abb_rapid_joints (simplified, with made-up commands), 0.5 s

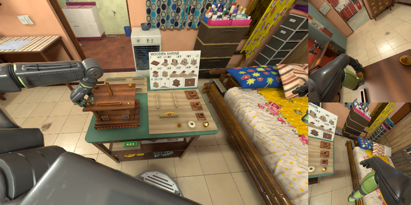R joints 103 73 -68 124 -101 101 -119, 409 -321 1182, 0 0 -100, 96 -26 0, 96, tips 15 -12 123, 21 106 124, 4 106 125, -13 107 122, -28 104 102. L joints 119 75 -131 113 79 -111 160, 329 468 981, 0 0 -100, 58 -82 0, 15, tips 15 -30 124, 24 -58 125, 6 -62 125, -10 -43 56, -22 -42 51. Torso joints 454. Base. Head 18 50. Camera 95 24 1418, 61 20 -77, 31 -95 0
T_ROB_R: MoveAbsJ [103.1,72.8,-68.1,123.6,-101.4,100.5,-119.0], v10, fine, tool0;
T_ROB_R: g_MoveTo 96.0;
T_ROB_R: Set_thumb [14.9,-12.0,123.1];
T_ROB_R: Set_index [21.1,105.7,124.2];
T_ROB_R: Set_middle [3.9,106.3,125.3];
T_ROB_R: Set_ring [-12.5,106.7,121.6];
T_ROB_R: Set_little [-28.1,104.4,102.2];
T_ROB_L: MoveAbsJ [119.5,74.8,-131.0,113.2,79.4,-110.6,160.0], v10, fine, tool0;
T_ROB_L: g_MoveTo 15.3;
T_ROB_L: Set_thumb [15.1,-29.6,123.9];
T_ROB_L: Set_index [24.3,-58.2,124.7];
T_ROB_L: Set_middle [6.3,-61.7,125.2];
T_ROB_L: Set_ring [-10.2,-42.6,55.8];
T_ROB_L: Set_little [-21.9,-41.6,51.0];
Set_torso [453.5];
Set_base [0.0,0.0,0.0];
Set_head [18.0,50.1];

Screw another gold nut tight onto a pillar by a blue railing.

T_ROB_R: MoveAbsJ [103.1,72.7,-68.1,123.4,-101.4,100.6,-119.1], v10, fine, tool0;
T_ROB_L: MoveAbsJ [115.2,98.3,-121.5,133.4,46.6,-92.8,98.5], v200, fine, tool0;
T_ROB_L: g_MoveTo 0.4;
T_ROB_L: Set_thumb [17.2,-51.7,116.9];
T_ROB_L: Set_index [22.6,-50.8,122.0];
T_ROB_L: Set_middle [5.6,-49.0,119.6];
T_ROB_L: Set_ring [-10.7,-42.0,56.2];
T_ROB_L: Set_little [-21.3,-40.8,51.3];
